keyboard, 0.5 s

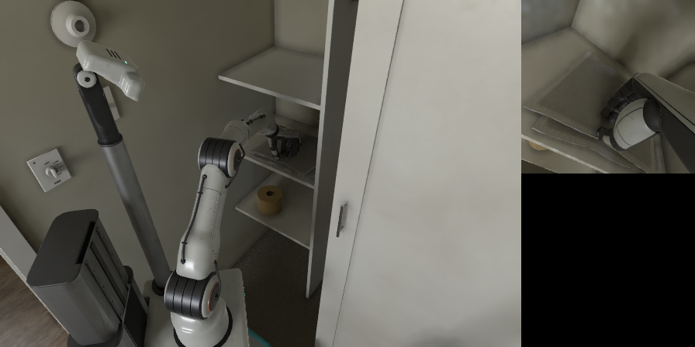R 53 918 1245, 3 100 4, 64 -5 77, 21, tips 21 45 177, 30 88 178, 6 87 178, -18 87 173, -39 90 155. Camera 1798, -3 64 77, 100 4 0

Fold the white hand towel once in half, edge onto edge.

> d3 w3 x16 thumb 0 6 0 index 0 -8 0 middle 0 -8 0 ring 0 -8 0 little 0 -8 0
